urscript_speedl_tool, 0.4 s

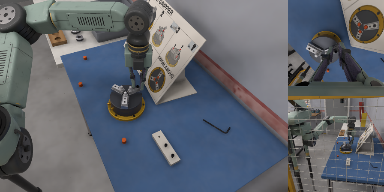R -4 498 498, 0 100 0, 100 0 4, 15. Camera 601, 3 75 66, 100 -4 0

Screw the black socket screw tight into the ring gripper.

speedl(in_tool([-0.001, -0.006, -0.001, -0.01, 0.00, -1.31]), a=5)
rq_move(223)
